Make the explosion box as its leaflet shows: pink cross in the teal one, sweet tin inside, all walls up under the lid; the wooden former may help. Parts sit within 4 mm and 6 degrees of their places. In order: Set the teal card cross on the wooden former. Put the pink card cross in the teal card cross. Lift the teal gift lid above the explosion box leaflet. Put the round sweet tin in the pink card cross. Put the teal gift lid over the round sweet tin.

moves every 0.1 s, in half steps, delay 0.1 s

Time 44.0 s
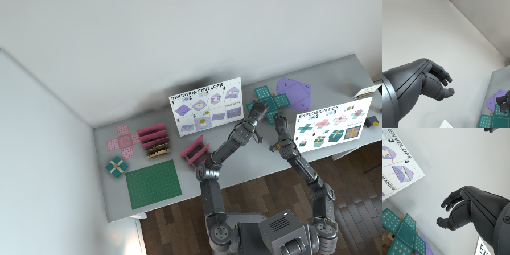C569 R599823389505564577474426562023t513521604i520557606m505558606r491534555l482533550e650849293 L573781382542571557459571443012t512473604i519448606m505449605r492466556l482467550e505824316

R499356497
R499356497e495420559 L499498497
R499358497e492416555
R499360497e489414552
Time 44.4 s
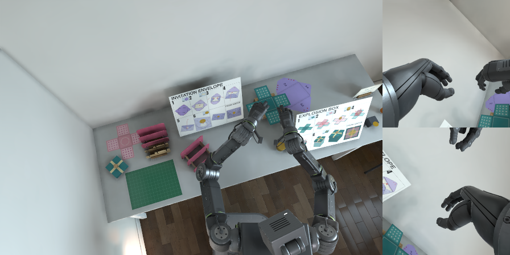C569 R598802389505564577474426562023t513521604i520557606m505558606r491534555l482533550e649837303 L572781382542571557459571443012t512473604i519448606m505449605r492466556l482467550e505824316

R499372497e486420544
R499392497
R500424496
R500456496
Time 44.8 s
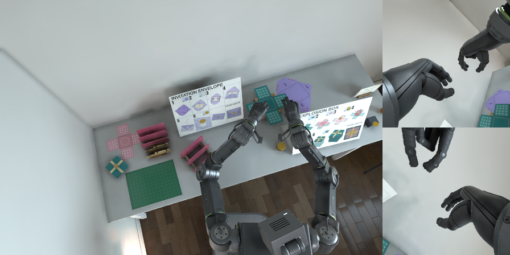C569 R598783389505564577474426562023t513521604i520557606m505558606r491534555l482533550e647824310 L572781382542571557459571443012t512473604i519448606m505449605r492466556l482467550e505824316

hold
hold
hold
hold
B501501503
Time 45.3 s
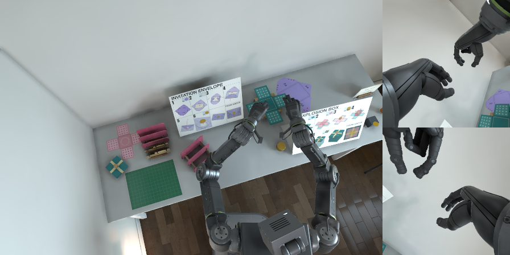C569 R598781389505564577474426562023t513521604i520557606m505558606r491534555l482533550e647823310 L572781382542571557459571443012t512473604i519448606m505449605r492466556l482467550e505824316

B505506514
B511512529
B516518544
B521524556
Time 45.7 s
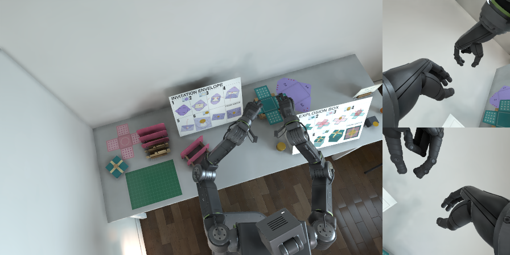C569 R582781395499563577469426560023t513521604i520557606m505558606r491534555l482533550e636823320 L557781385537571560463571440012t512473604i519448606m505449605r492466556l482467550e494824314

B524529565
B526531572
B527532575
B526532575
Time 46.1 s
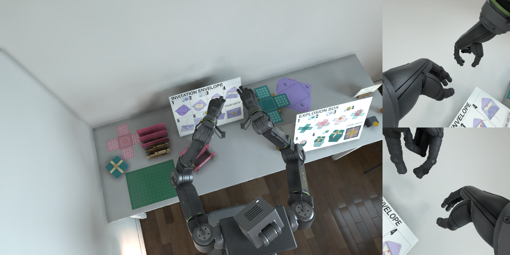C569 R534782405483564575458426553023t513521604i520557606m505558606r491534555l482533550e602823342 L511781390524571566476571434012t512473604i519448606m505449605r492466556l482467550e464824308

B525530570
B522527563
B519522552
B514516539
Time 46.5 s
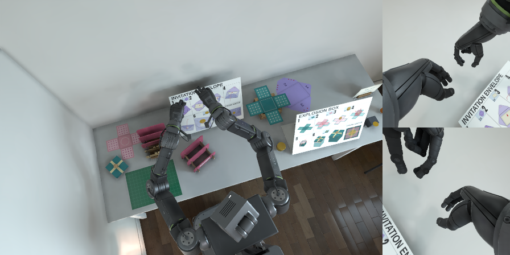C569 R486781404469564571448426543023t513521604i520557606m505558606r491534555l482533550e569823355 L466781385511571570490571430012t512473604i519448606m505449605r492466556l482467550e439824297

B509510524
R510498500 B505504511
B506502511
B512504523
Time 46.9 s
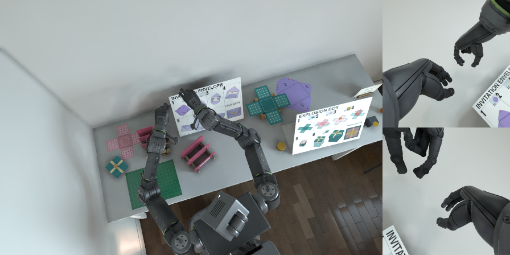C569 R478781403466563569447426541023t513521604i520557606m505558606r491534555l482533550e559823358 L460781383508571570492571430012t512473604i519448606m505449605r492466556l482467550e433824293

B520507538
B527510552
B533512562
B537514570
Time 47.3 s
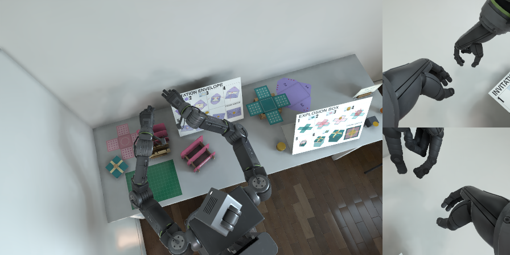C569 R448782401457564564441426533023t513521604i520557606m505558606r491534555l482533550e534823368 L432782380498571571502571429012t512473604i519448606m505449605r492466556l482467550e418824286

B539515574
B538515575
B537514572
B534513566
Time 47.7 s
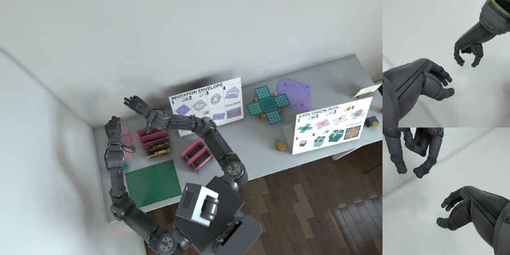C569 R398782388443564552435426518023t513521604i520557606m505558606r491534555l482533550e495823376 L388781363481571568519571432012t512473604i519448606m505449605r492466556l482467550e399824271

B529511556
B523509544
B515506530
B507502514
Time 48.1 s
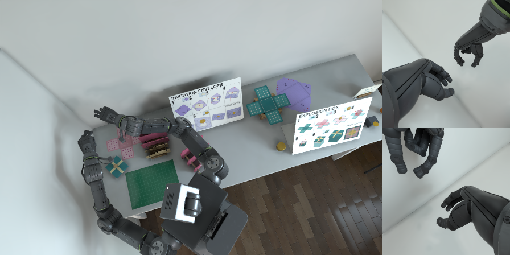C569 R375782377437564545433426511023t513521604i520557606m505558606r491534555l482533550e469823376 L367782351474571566527571435012t512473604i519448606m505449605r492466556l482467550e388824259

hold
hold
hold
hold
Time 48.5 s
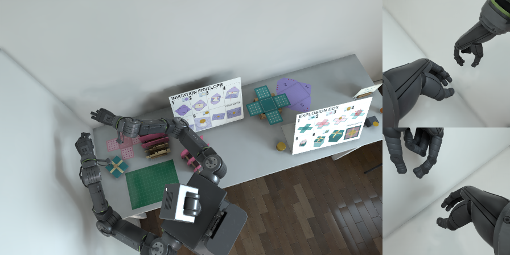C569 R376781377437563545433426511023t513521604i520557606m505558606r491534555l482533550e468823377 L369781352473571566526571434012t512473604i519448606m505449605r492466556l482467550e388824259

hold
hold
hold
R501528504497496494500t499501500i500498500m500498500 L508528501496496499500t500502500i500498500m500497500
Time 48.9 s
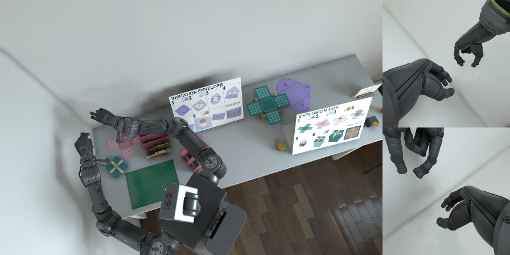C569 R376781377437564545433426511023t513521604i520557606m505558606r491534555l482533550e468823376 L368781351474571566526571435012t512473604i519448606m505449605r492466556l482467550e388824259

R497562509494492487500t499504500i500494500m500494500 L509560505491492497500t500507500i500492500m500492500
R492598513490486477500 L513596508487488494500t500513500i500487500m500487500
R490616516487484474500t500504500 L516614510485486492500t500517500i500484500m500483500
R491626518485482472500t501504499i500497499m500497499 L518624509485484492500t500518500i500482500m500482500e512548478
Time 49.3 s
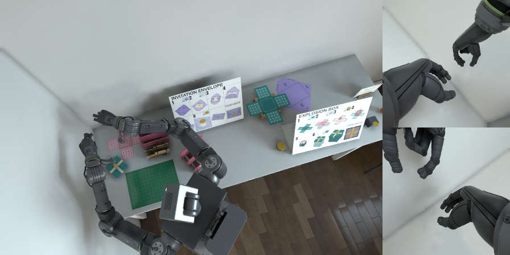C569 R374798379442573537424436509014t512525604i520552606m505552605r491534555l482533550e472828377 L370797353472576559533565432041t512487604i519434606m505433605r492466556l482467550e390831258

R491628518485482470500t502516495i499492497m500492496r500500498l500500499 L518626509483484493500t500518500i500483500m500483500e510542476
R491630518485482470500t500501500i500499500m500499500r500499500l500500501 L517628507483484493500
R490630516485480470500t501508498i499496499m500496499r500500499l500500499 L517628507482484491500
R491630518485480472500t499493502i501505501m500504502r500500501l500500501 L518628509482484491500
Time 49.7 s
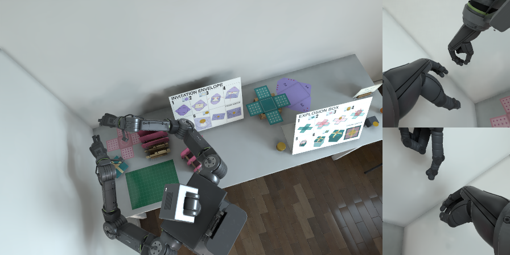C569 R373817382452584526414449506003t513532603i519548605m505548604r491534555l482533550e476833378 L372816354470582550542558430069t512502604i520420606m505420605r492466556l482467550e393839255

R491630518485482472500m500503501 L518626509483484493500
R491630518485482470500t499494502 L518626509483484493500e519530495
R489630516485482470500 L518626509483484493500e515524495
R489630516485482472500 L515628508483484493500e520526499
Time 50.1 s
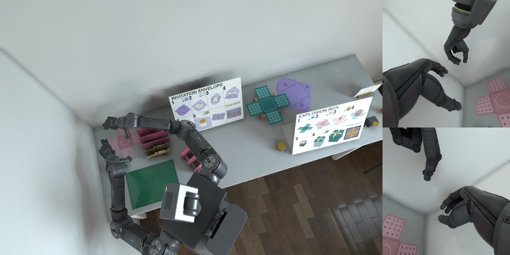C569 R371840385464592514407464500011t513527604i520552605m505551605r491534555l482533550e477836377 L375838356470587538551549429070t512502604i520419606m505420605r492466556l482467550e398845255

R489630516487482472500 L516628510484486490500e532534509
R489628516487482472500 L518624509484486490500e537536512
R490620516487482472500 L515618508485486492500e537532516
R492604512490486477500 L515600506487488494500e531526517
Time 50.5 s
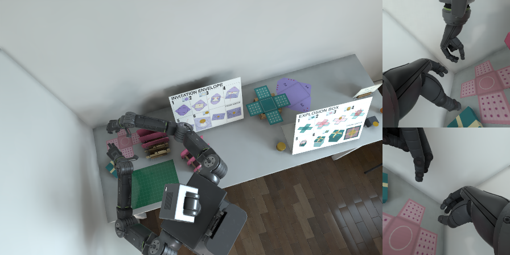C569 R369864388481598502402482491012t513527605i520552605m505551605r491534555l482533550e472836373 L378861357472592526560538430070t512502604i520419606m505420605r492466556l482467550e403851256

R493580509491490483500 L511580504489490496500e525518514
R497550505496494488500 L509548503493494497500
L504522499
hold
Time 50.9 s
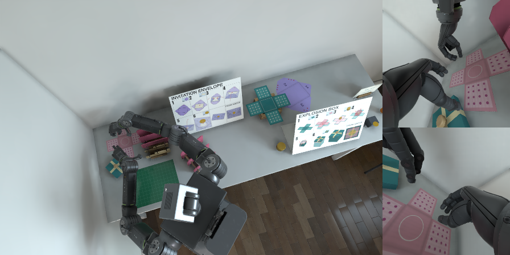C569 R368873389488599498402488487012t513527605i520552605m505551605r491534555l482533550e466834370 L379870358473594522563534430070t512502604i520419606m505420605r492466556l482467550e406853258

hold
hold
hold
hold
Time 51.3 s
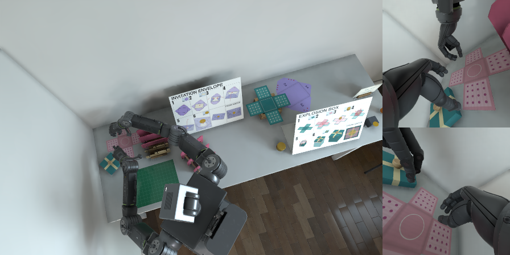C569 R368873389488599499402488487012t513527605i520552605m505551605r491534555l482533550e466834369 L379870358473594522563534430070t512502604i520419606m505420605r492466556l482467550e406854258

hold
R501496496
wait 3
R504514497 L500510500498500498500
R506530497 L500520502495498495500
R505544495 L501528504493498493500
R505548495 L499528504491500493500
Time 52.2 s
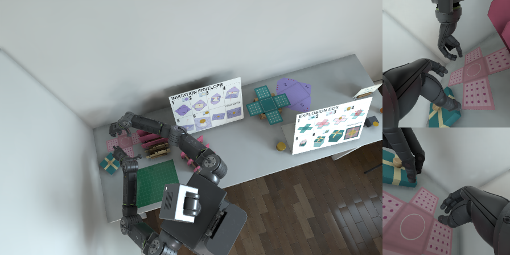C569 R369877389488599499402488487012t513527605i520552605m505551605r491534555l482533550e466835369 L379873358475595520564531430070t512502604i520419606m505420605r492466556l482467550e407854259

R505542495 L499528504491500493500
R506534497 L499528504493500493500
R504526497 L501530504493500493500
R504520497 L501528504493500493500
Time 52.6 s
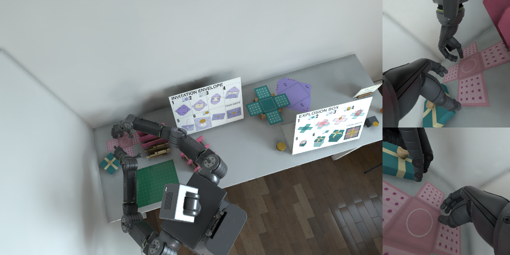C569 R369884388488599499402488487012t513527605i520552605m505551605r491534555l482533550e466837367 L378878359479597515565525429070t512502604i520419606m505420605r492466556l482467550e408853261

R502518498 L499528504493500493500
R501514496 L499526504493498493500
R502510498 L500518502
hold
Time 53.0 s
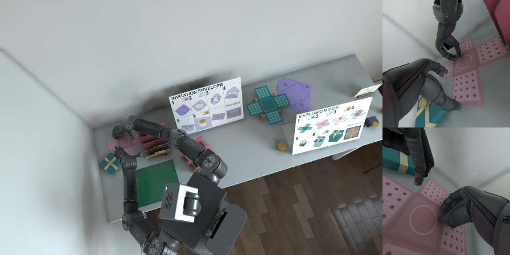C569 R369886388488599499402488487012t512527605i520552605m505551605r491534555l482533550e465838366 L378882360482598511566520428070t512502604i520419606m505420605r492466556l482467550e409853263

hold
hold
hold
hold
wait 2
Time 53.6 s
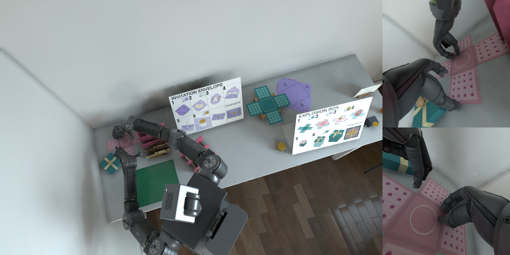C569 R369886388488599499402488487011t512527604i520552605m505551605r491534555l482533550e465837366 L378883360483598511567520428070t512502604i520419606m505420605r492466556l482467550e409853263

L498500498
hold
hold
Rt501500500
L500500500
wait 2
L500504500502502502500
L502508500505502503500
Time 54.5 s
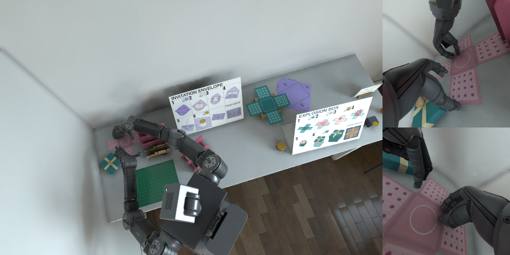C569 R369886388488599499402488487011t513527604i520552605m505551605r491534555l482533550e465837366 L378883360483598511567520428070t512502604i520419606m505420605r492466556l482467550e409853263

L500512500
L500510500503500504500
Rt501500501 L499506504
L497506509
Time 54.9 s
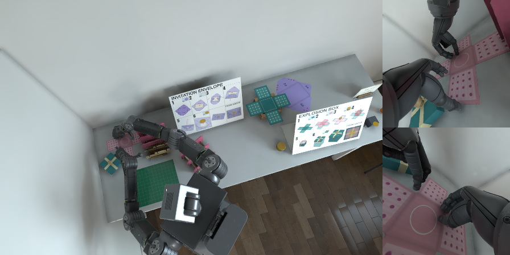C569 R369886388488599499402488487011t513527604i520552605m505551605r491534555l482533550e465837366 L378884360481597513566522428071t512503604i520419606m505419605r492466556l482467550e410853263

L496506513t501499500
L494506513t502497501
Rt501499500 L496504513t503495501
L496504513t504493502
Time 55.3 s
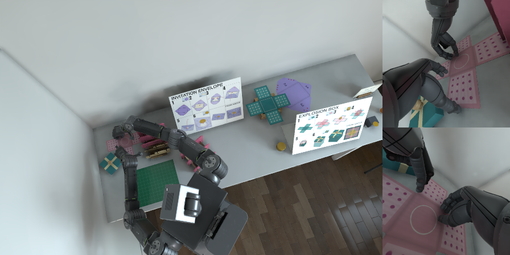C569 R369886388488599499402488487011t512527605i520552605m505551605r491534555l482533550e465837366 L377884363481597512566522428075t510507603i520419606m505419605r492466556l482467550e410852265

L497502509t504492502
R502506498 L497498505t505491502
L498496502t506489502
L498492502t506488502
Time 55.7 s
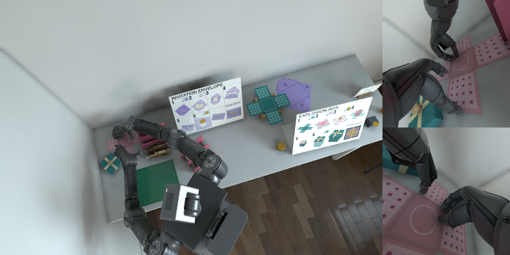C569 R369886388488599499402488487011t512527604i520552605m505551605r491534555l482533550e465837366 L377884363481597512566521428075t510508603i520419606m505419605r492466556l482467550e410852266

L500490502t506487502
Rt502497501 L502488500
Rt503496501 L502490500t504489501
hold
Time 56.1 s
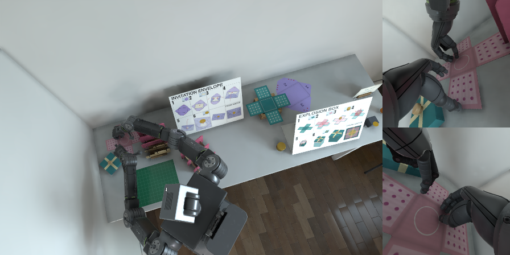C569 R369886388488599499402488487009t511529604i520552605m505551605r491534555l482533550e465837366 L377883364481597512566522428071t513503604i520419606m505419605r492466556l482467550e410852266

Rt504495501
hold
Rt504495501 Lt503491501
Rt504495501
Rt504494501 L498492502502498500500
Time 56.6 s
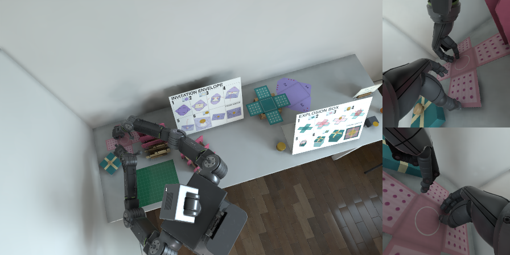C569 R369886388488599499402488487010t512528604i520552605m505551605r491534555l482533550e465838366 L377883364481597512566522428070t513502604i520419606m505419605r492466556l482467550e410851266

Rt504494502 L497484507502496500500
L498474511504494501500
L498464512507496505500
L498458512510498509500t503491501
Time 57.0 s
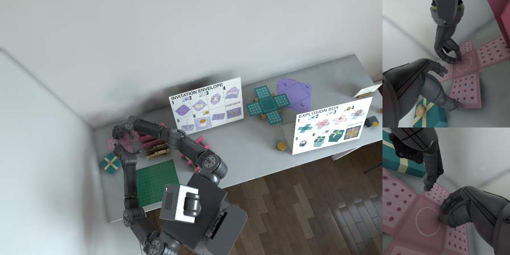C569 R369886388488599499402488487011t513528604i520552605m505551605r491534555l482533550e465837366 L377879365479597514567524430070t513502604i520419606m505419605r492466556l482467550e410851267

L498454514512500512500
Rt503494501 L499456518514500514500e492490503
L497458521514500514500t503490501e495490505
L498460523514500514500
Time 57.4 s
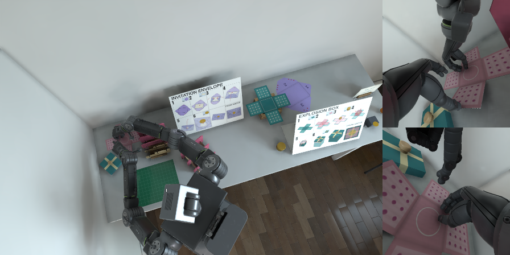C569 R369886388488599499402488487011t513527604i520552605m505551605r491534555l482533550e465837366 L376872367473594519565532431070t512502604i520419606m505419605r492466556l482467550e409849268

L496462525514500514500
L496466527514502514500
L495470529516502513500
L493476532516500513500t503494501e494480515
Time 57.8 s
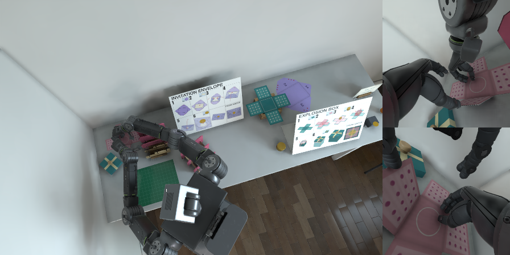C569 R369886388488599499402488487011t513527604i520552605m505551605r491534555l482533550e465837366 L376866372467591527562542434066t514498605i520419606m505419605r492466556l482467550e409848270

Rt502494502 L493480534516500513500t502496501e489472516
L494482527512500512500t501499501e484470515
L496480515t500502500e485476507
L500476500t499504500e484482499
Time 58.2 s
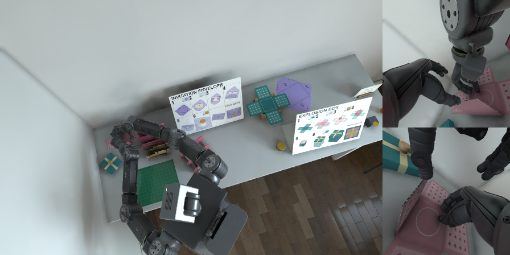C569 R369886388488599499402488487011t514527605i520552605m505551605r491534555l482533550e465837366 L374862377461586533559550437063t515495606i520419606m505419605r492466556l482467550e407844272

Rt501494501 L504472485500500500500t498505499
L505476481t498505499
L504484485t498504499
L503492491500500498500
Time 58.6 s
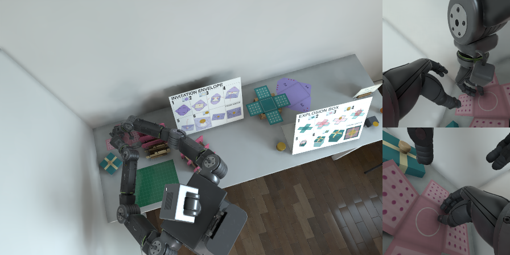C569 R369886388488599499402488487011t513527605i520552605m505551605r491534555l482533550e465837366 L375859375461586533559551437068t513500605i520419606m505419605r492466556l482467550e404842270

Rt500494501
Lt500501500
L500500498
L501502496500502500500t500498500i500501500m500503500
L508518476500512498500t500496500i500503500m500505500
